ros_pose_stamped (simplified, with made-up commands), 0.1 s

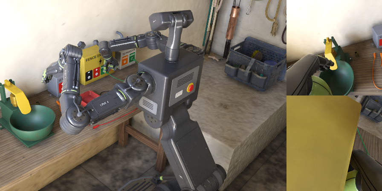R 631 -179 57, 21 16 -96, -4 -98 -17, 0, tips 15 35 124, 16 56 125, 7 45 63, -10 43 55, -22 42 50. L 352 371 323, 5 -17 -98, -94 -34 1, 96, tips 15 12 123, 21 -106 124, 4 -106 125, -13 -107 122, -28 -104 102. Base. Camera -812 1178 1181, 54 -64 -55, -73 -67 8
right_pose: {position: {x: 0.6305, y: -0.1786, z: 0.0574}, orientation: {x: -0.991, y: 0.028, z: -0.102, w: 0.084}}
right_gripper: {position: 0.0002}
right_thumb: {thumb_x: 0.0151, thumb_y: 0.0355, thumb_z: 0.1238}
right_index: {index_x: 0.0160, index_y: 0.0561, index_z: 0.1254}
right_middle: {middle_x: 0.0067, middle_y: 0.0452, middle_z: 0.0629}
right_ring: {ring_x: -0.0104, ring_y: 0.0428, ring_z: 0.0555}
right_little: {little_x: -0.0220, little_y: 0.0421, little_z: 0.0505}
left_pose: {position: {x: 0.3519, y: 0.3712, z: 0.3225}, orientation: {x: 0.817, y: -0.570, z: 0.068, w: 0.055}}
left_gripper: {position: 0.0960}
left_thumb: {thumb_x: 0.0150, thumb_y: 0.0120, thumb_z: 0.1231}
left_index: {index_x: 0.0211, index_y: -0.1057, index_z: 0.1242}
left_middle: {middle_x: 0.0040, middle_y: -0.1062, middle_z: 0.1253}
left_ring: {ring_x: -0.0125, ring_y: -0.1069, ring_z: 0.1215}
left_little: {little_x: -0.0281, little_y: -0.1044, little_z: 0.1022}
base: {forward: 0.0000, left: 0.0000, turn_left: 0.000}

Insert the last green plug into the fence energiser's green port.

right_pose: {position: {x: 0.6340, y: -0.1785, z: 0.0580}, orientation: {x: -0.991, y: 0.028, z: -0.103, w: 0.084}}
right_gripper: {position: 0.0000}
right_thumb: {thumb_x: 0.0200, thumb_y: 0.0566, thumb_z: 0.1157}
right_index: {index_x: 0.0199, index_y: 0.0342, index_z: 0.1154}
right_middle: {middle_x: 0.0067, middle_y: 0.0452, middle_z: 0.0628}
right_ring: {ring_x: -0.0107, ring_y: 0.0431, ring_z: 0.0551}
right_little: {little_x: -0.0216, little_y: 0.0421, little_z: 0.0505}
left_pose: {position: {x: 0.3519, y: 0.3711, z: 0.3226}, orientation: {x: 0.817, y: -0.570, z: 0.068, w: 0.055}}
base: {forward: 0.0001, left: 0.0000, turn_left: 0.000}
